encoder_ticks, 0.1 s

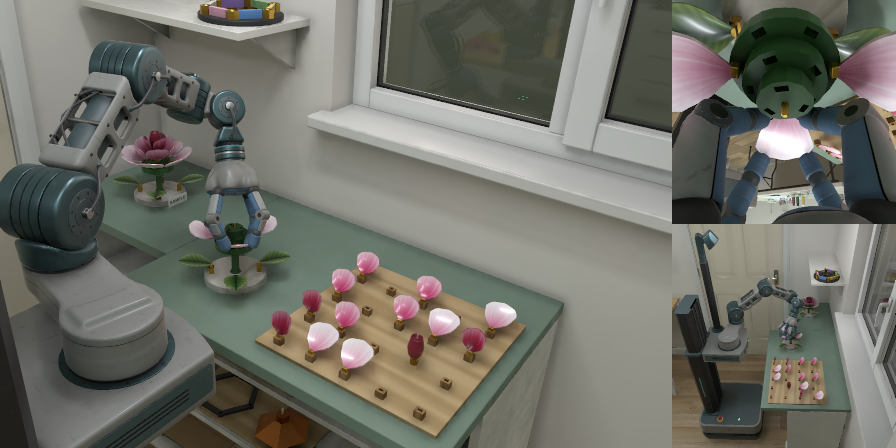R joints -79 61 50 78 58 71 50, 447 141 125, -32 -40 -86, 17 -91 37, 51, tips 0 -33 157, 34 0 157, 0 37 157, -36 0 157. Torso joints 578. Base. Camera -369 -664 771, 73 51 -47, 59 -81 4
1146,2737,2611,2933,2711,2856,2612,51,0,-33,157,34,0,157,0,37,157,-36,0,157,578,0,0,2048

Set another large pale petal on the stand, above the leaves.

1129,2761,2612,2929,2693,2856,2621,36,0,-27,156,26,-2,154,2,29,155,-28,-2,155,578,0,0,2048
